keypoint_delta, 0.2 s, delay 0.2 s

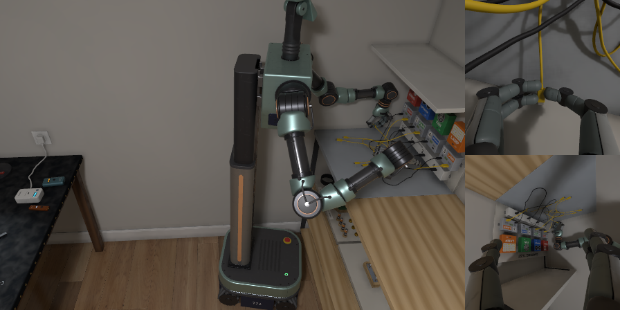R 608 810 1059, 40 58 71, -87 0 49, 126, tips 0 -75 146, 12 74 147, -12 74 147. L 776 1063 1661, -4 99 13, -95 0 -32, 5, tips 0 10 128, 12 -10 129, -12 -13 131. Base. Camera 1096, 0 60 80, 100 0 0

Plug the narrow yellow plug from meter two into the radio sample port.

R499500499500500500500500500t500500500i500500500m500500500 L474438455518490554510492529t500482487i500512492m500518490 B500500500
